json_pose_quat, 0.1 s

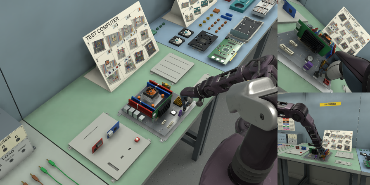R 407 -488 40, 2 0 -100, 100 -5 2, 0, tips 12 34 105, 14 42 105, 6 37 57, -8 34 51, -18 33 46. Base. Camera 43 357 1043, 41 -56 -72, -80 -60 0
{"arm": {"position": [0.407, -0.488, 0.040], "rotation": [0.008, 0.725, 0.689, 0.008], "gripper": 0.000, "thumb": [0.012, 0.034, 0.105], "index": [0.014, 0.042, 0.105], "middle": [0.006, 0.037, 0.057], "ring": [-0.008, 0.034, 0.051], "little": [-0.018, 0.033, 0.046]}, "base": [0.000, 0.000, 0.000]}

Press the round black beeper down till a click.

{"arm": {"position": [0.404, -0.487, 0.023], "rotation": [0.001, 0.723, 0.691, 0.003], "thumb": [0.014, 0.048, 0.100], "index": [0.016, 0.031, 0.101], "middle": [0.006, 0.037, 0.056], "ring": [-0.008, 0.035, 0.050], "little": [-0.018, 0.034, 0.045]}}
